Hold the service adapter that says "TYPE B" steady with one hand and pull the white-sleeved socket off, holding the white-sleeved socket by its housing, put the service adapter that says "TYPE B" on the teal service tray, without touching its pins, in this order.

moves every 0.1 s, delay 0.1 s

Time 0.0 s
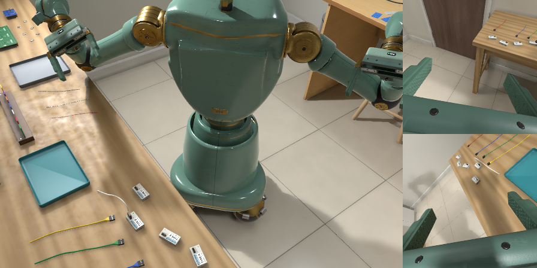C545 R419645461546544423414543473110e397685536 L602634413452542423421518559110e648677474

hold
R503503494500499502500
R507508484500497504494
R512514472501495507500
R516520462501494509496
R518523457500493511500 L500499501
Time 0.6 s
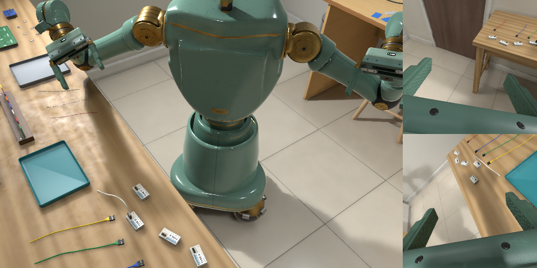C545 R422649453547548426412537469100e396683535 L602634413452543423421518559110e648677474

R519524455500492512495
R518523454500492512500
R519523454500492512496
R517522458500493511500e485460476
R513519465499495509500e494482470
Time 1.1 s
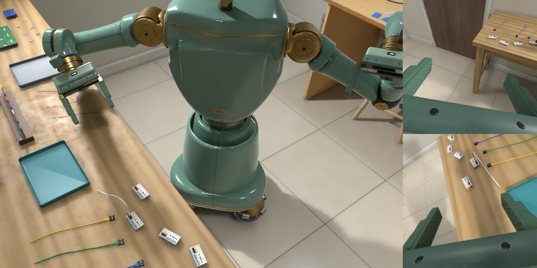C545 R432661428546559434412519456091e387667526 L602634413452543423421518559110e648677474

R511516467499495508496e502506462
R514518463500494509500e509518450
R517520458500493510484
R521520455501492510500
R524516453503491510481
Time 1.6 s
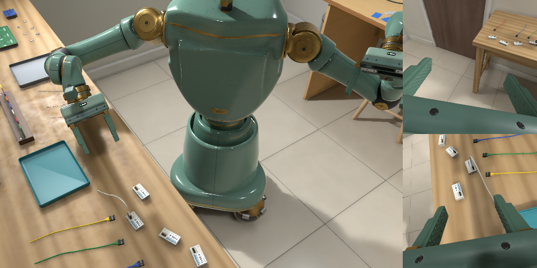C545 R439672409543567439416505446071e389668504 L602634413452543423421518559110e648677474

R525515455505492509500
R525515459506493507500
R519520465504496505500
R513526471502498503500
R508528478
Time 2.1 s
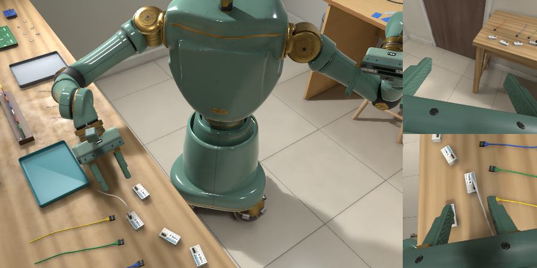C545 R451682387541576450422500437052e401668477 L602634413452543423421518559110e648677474

R505524484
R503515491
R501506497
R500500499
R500499500
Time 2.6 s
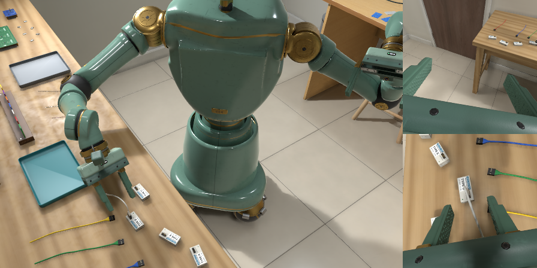C545 R453690381541577451423500437052e406672472 L602634413452543423421518559110e648677474

hold
hold
hold
R500498501
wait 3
R506506497500500500490
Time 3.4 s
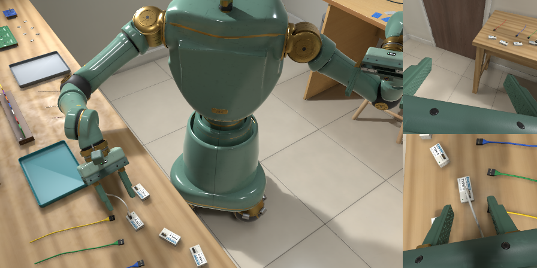C545 R453690381541577450423500437052e406672472 L602634413452543423422518559110e648677474

R511513494500499500486
R512516494
R508514496
R505513497
R503511497
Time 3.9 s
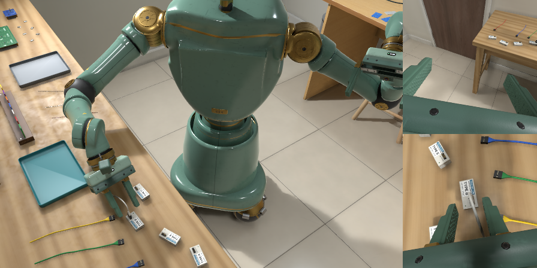C545 R457696378541577451423500436038e409675470 L602634413452543423421518559110e648677474

R502507498
R501502500499500500497
R500500501499500500497
R500499501500501500493
hold
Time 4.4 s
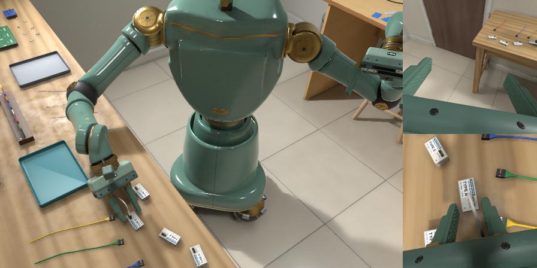C545 R458699378541576450423500436035e410676470 L602634413452543423422518559110e648677474

R501499500500500500500
hold
R500499500500500500472
hold
hold
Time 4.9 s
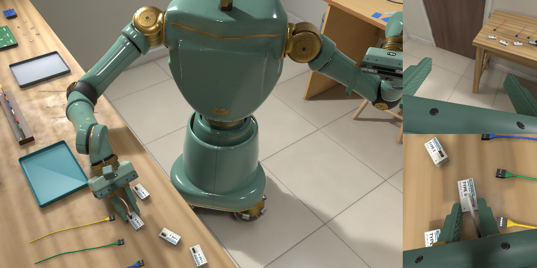C545 R458699377541577450423500436024e410676470 L602634413452543423422518559110e648677474

hold
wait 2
R500489501 L488504500501503500497
R500478501 L474509499503507500500
R499465501 L460513497504510499493
R499457503500498500500 L451516497505512499490
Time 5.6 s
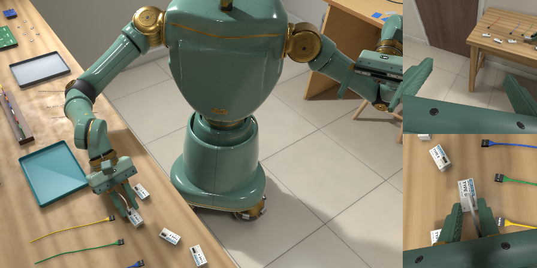C545 R458693378541577450423500437024e409674469 L594637413447545428425516565102e647677473

R499454511500495500500 L446518497506514500500e494496481
R498458520500491500500e490482502 L446519498506515500494e492496478
R497469530500487500500 L445519497505515500500e491495476
R496482537501484499500 L445518497505514500495e487495471
R495488540501482499500 L445516498505514500500e480498466
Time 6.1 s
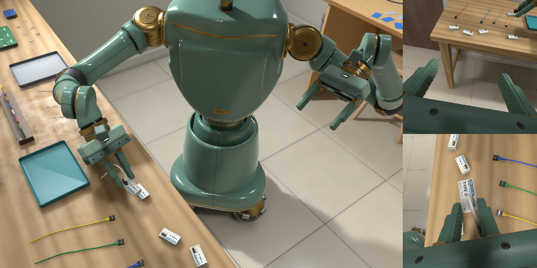C545 R457674388547577456433499426024e405664469 L566647411432552448445510583086e645673463

R495491541501482499500 L445515498505515500494e473502463
R496491541500482500500 L444512498505515500500e465503460
R496492541500482500500 L443508499504515499495e460503459
R495492540501483499500 L443504500503515499500
R495493537501484499500 L443501500502515499496
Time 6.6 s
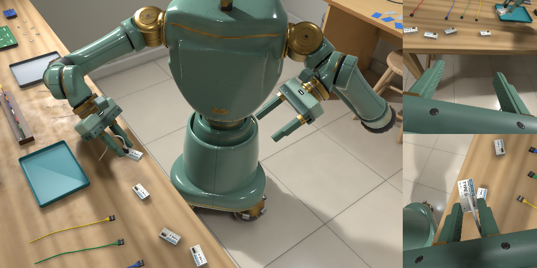C545 R454669408558577473459499409024e396662480 L537653410423557473468502595075e630673444

R496494530501486500500 L443497501502515499500
R497496521501490500500 L443493502501515499495
R499498512 L444490502500515499500
L445488502499515498495e447484477
L444487503500515498500
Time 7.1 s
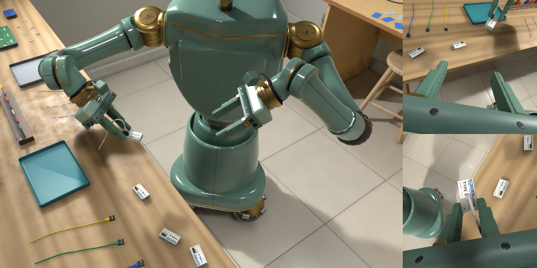C545 R453667420562577484475500403024e392659486 L507651411420560496496500600061e605668427

L444488503500514499495
L445489503500513499500
L446492504499513499500
L450500505499510499500
L456509506499506500500
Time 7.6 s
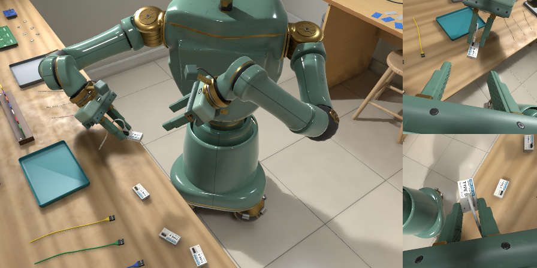C545 R453667420562577484475500403024e392659486 L478647413424563516521500598056e578657420

L467513506500503501500e472505505
L477513505e480509505
L488508503
L496503501499500500500
hold
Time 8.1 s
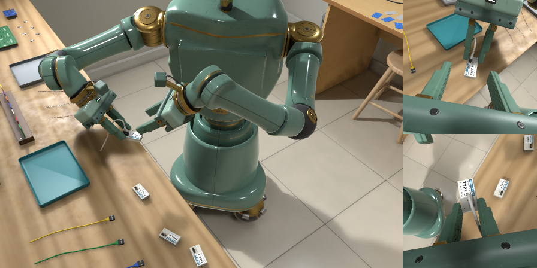C545 R453667420562577484475500403024e392659486 L465652415425563520525500597056e565658421

hold
L500499501
hold
hold
L500498501
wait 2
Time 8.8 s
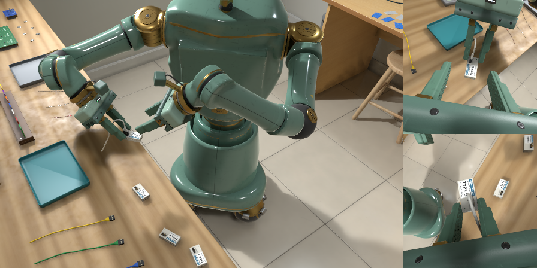C545 R453667420562577484475500403024e392659486 L465652415425563519525500597056e565657421

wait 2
L495505503500500500492
L489511505501501500482
L484516507
L483517508500501500493
L485515507500501500500
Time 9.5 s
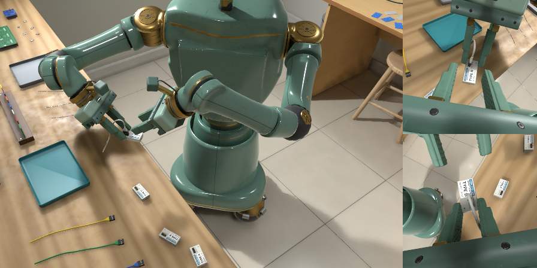C545 R453667420562577484475500403024e392659486 L460657417425563521526499597031e562659422

L486513506500501500495
L488511504
L489509504500500500496
L491507503
L492506503
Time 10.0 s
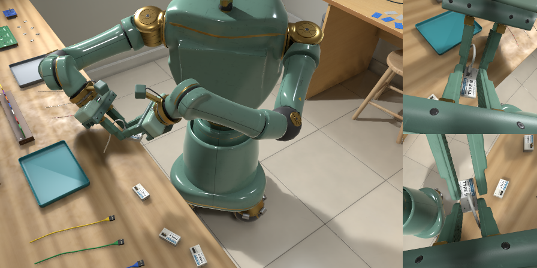C545 R453667420562577484475500403024e392659486 L453663419426563522527499596022e557662425

L495504502
hold
hold
L501499501500500500494
hold
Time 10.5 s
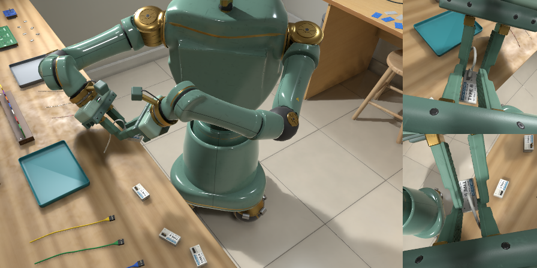C545 R453667420562577484475500403024e392659486 L452665420425563522527499596020e555663425

L500499501500500500484
hold
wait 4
L500498500
L500496500
L500494500
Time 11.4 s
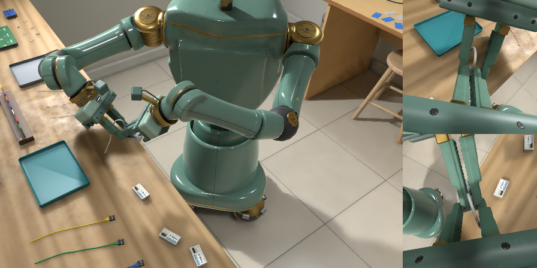C545 R453667420562577484475500403024e392659486 L452665420426563522527499596005e555663425

L501493500
L501491501
L501489501
L501488501
L501493500
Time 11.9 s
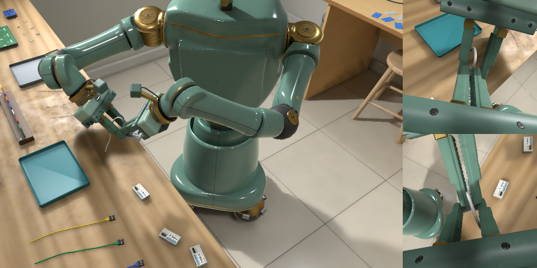C545 R453666420562576484475500403024e392659486 L452662420425563522527499596005e554661425

L500497500
hold
hold
hold
hold
R496509502 L501493501
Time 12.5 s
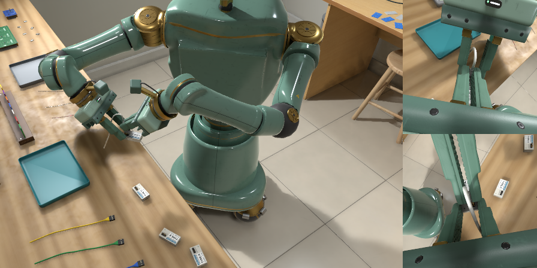C545 R453667420562577484475500403024e392659486 L452660420425563522527499596005e554659425

R491521503 L501486501
R481530506 L500482501
R472532509 L500482501e495492500
R461525511 L500484501e496493500
R453516510500502500500 L500487501
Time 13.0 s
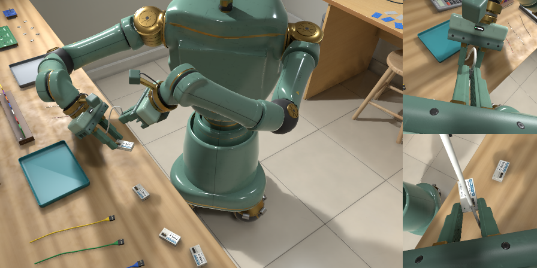C545 R444680422562576484475500403024e390662494 L452653420425563522527499596005e553655424

R449508503500507500500 L500491500
R448505496500512500500 L499497501
R448503490500516500500 L495509504500501501500
R448502487499518501500 L489520509500502500500
R449501486500518501500 L482530514499503500500
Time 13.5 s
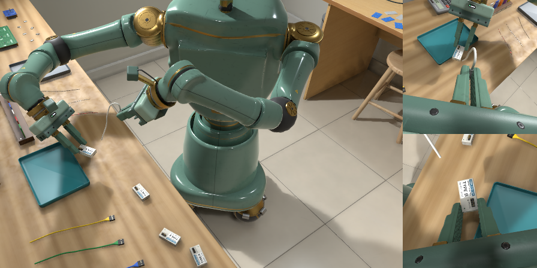C545 R416683421559576472458500409024e386659506 L450653421425563522528499596005e552654425

R450503487500518500500 L477538517499504500500
R460511490499514500500 L475543517499504499500
R473520493499510501500 L475544517500504499500
R486525496 L478544517500504500500
R496524499500502500500 L483544514499504500500e487523516
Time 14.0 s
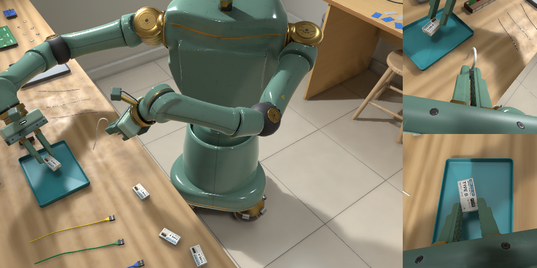C545 R396689415551575458437500423024e385659508 L438674429428564528535499594005e544663430

R501518500 L495540507
R501511501 L506535501
R501508500 L516531495
R501507500 L519528493500501500500
L515522494
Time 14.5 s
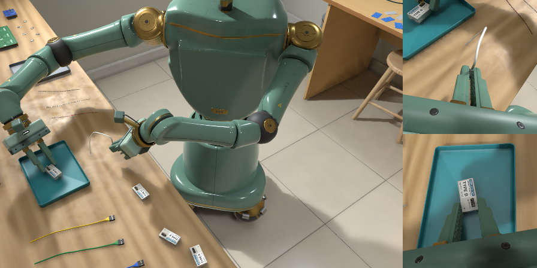C545 R395698415550575458436500423024e386661508 L439693431429564529538500593005e545675435

L509517497
L504512499
L502509500
L501505500
hold
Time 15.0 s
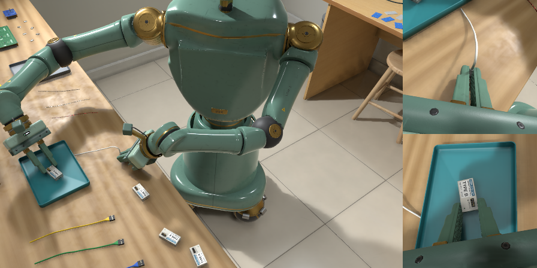C545 R395698415550575458436500423024e386662508 L442700430429564529538500592005e549680435

hold
hold
hold
R501501500
hold
hold
R500500500
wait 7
R500500500500500500512 L501501500500500499513
hold
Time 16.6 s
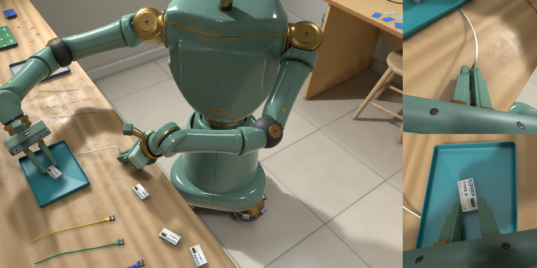C545 R395698415550575458436500423025e386662508 L442700429428563530538500592005e549680435

hold
hold
R501498501500500500508 L500499501500500500508
hold
R500497501 L502499500
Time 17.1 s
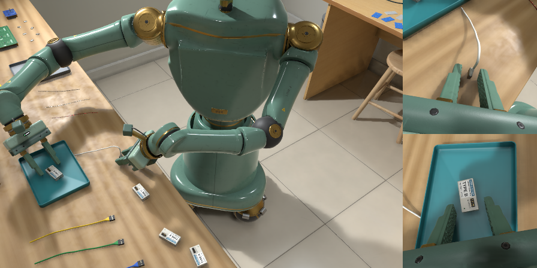C545 R396698415551575458436500423044e386662508 L442701429429564530538500592026e549680435

R499488501 L509496497
R499477503500500500507 L517493494500500500505
R499468506 L522488493
R500464511500500500513 L524483493500500500517
R504459517 L525475494
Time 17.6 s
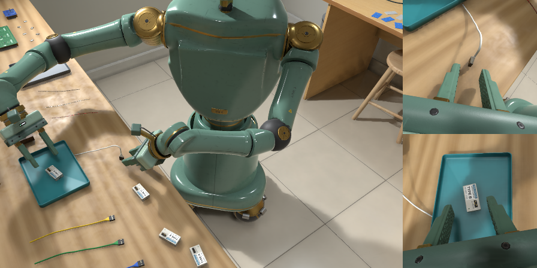C545 R395688416550575458436500423063e385659509 L449698427429564529538500592045e555680432

R507458522500500500506 L524467496500500500516
R507466521 L522463499
R505477516 L519464501500500500506
R503489508 L514472500
R501496503 L510481500
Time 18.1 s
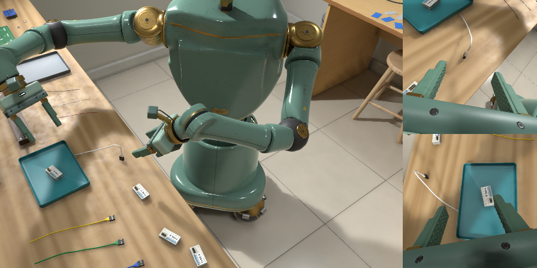C545 R398672426550576458436500423070e383650517 L461681425429564529538501593070e564674427

L505490501
Le498501501
hold
hold
hold
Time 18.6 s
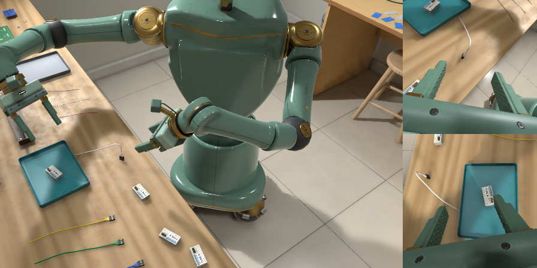C545 R398672426550576458436500423070e383650518 L462677425429564529538500593070e566673426

hold
hold
hold
hold
hold
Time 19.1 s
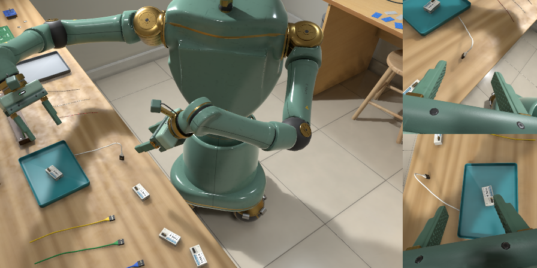C545 R398672426550576458436500423070e383650517 L462678425429564529538500593070e566673426

hold
hold
hold
hold
hold
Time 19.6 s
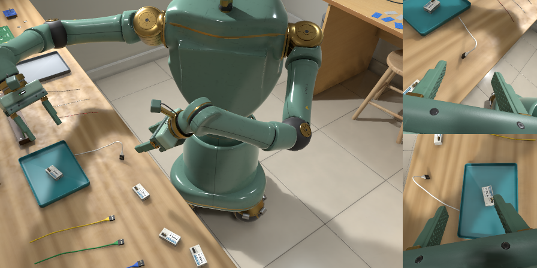C545 R398672426550576458436500423070e383650517 L462678425429564529538500593070e565673426

hold
hold
hold
hold
hold
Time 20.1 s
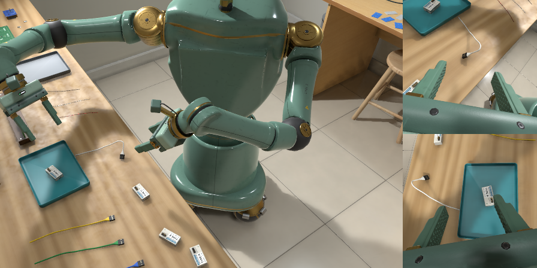C545 R398672426550576458436500423070e383650517 L462678425429564529538500593070e565673426

hold
hold
hold
hold
hold
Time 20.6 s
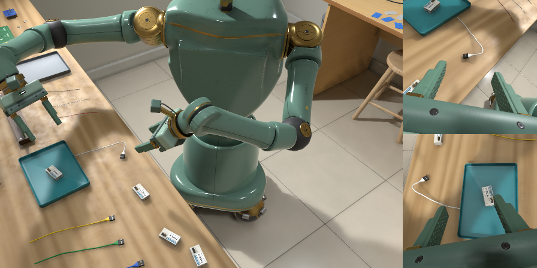C545 R398672426550576458436500423070e383650517 L462678425429564529538500593070e566673426

hold
hold
hold
hold
hold
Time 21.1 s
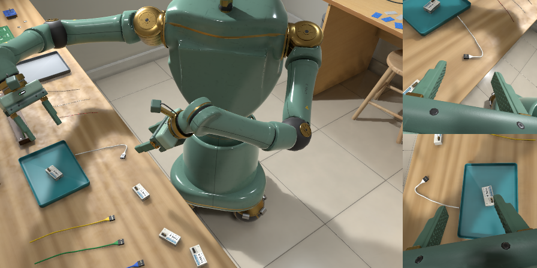C545 R398672426550576458436500423070e383650517 L462678425429564529538500593070e566673426

hold
hold
hold
hold
hold
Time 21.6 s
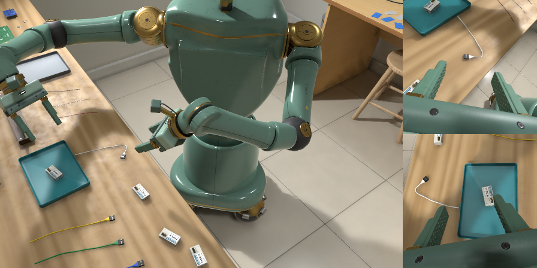C545 R398672426550576458436500423070e383650517 L462678425429564529538500593070e566673426

hold
hold
hold
hold
hold
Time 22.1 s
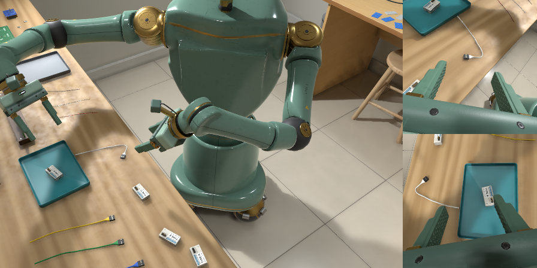C545 R398672426550576458436500423070e383650517 L462678425429564529538500593070e566673426

hold
hold
hold
hold
hold
